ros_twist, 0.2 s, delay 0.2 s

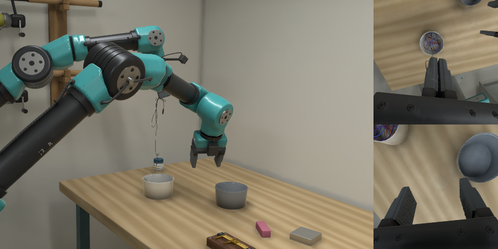R 758 -240 166, 22 36 -91, 86 -52 0, 70. L 764 -37 358, 23 -17 -96, -58 -82 1, 1. Camera -269 -1138 521, 71 68 -17, 69 -72 3

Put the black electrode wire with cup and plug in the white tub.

right_twist: {linear: {x: 0.000, y: 0.000, z: 0.000}, angular: {x: 0.00, y: 0.00, z: 0.00}}
right_gripper: {position: 0.070}
left_twist: {linear: {x: -0.008, y: 0.008, z: -0.075}, angular: {x: -0.05, y: -0.10, z: 0.00}}
left_gripper: {position: 0.003}
